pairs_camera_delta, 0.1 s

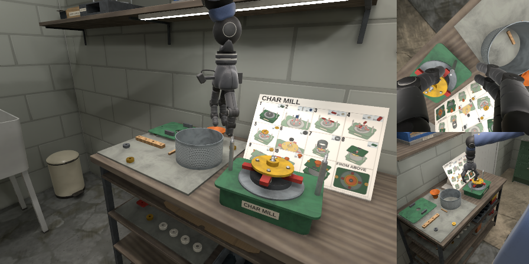R 79 -27 686, 1 94 35, -21 -34 92, 68, tips 0 -52 177, 15 39 178, -15 38 178. Base. Camera 433, 1 -94 -35

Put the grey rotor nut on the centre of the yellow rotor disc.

position x=-34 y=-3 z=+23 rotation rx=+0.3 ry=-6.4 rz=-1.6 grip=-16 thumb thumb_x=+0 thumb_y=+12 thumb_z=+0 index index_x=+0 index_y=-5 index_z=+0 middle middle_x=+0 middle_y=-5 middle_z=+0 | base forward=+0 left=+0 turn_left=+0.0
